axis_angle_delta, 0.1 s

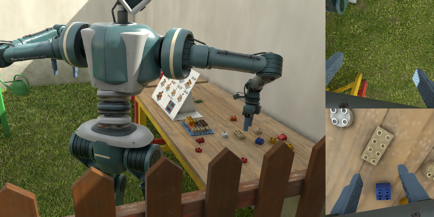R 407 -469 70, 0 1 -100, 98 -18 0, 56. L 199 431 283, 0 0 -100, -1 100 0, 110. Base. Camera -900 -515 653, 87 33 -37, 36 -93 2

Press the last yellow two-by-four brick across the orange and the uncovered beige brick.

right position: -0.9 -5.7 -0.4; rotation: -0.03 -0.02 1.00 13.0
left position: 0.0 0.0 0.0
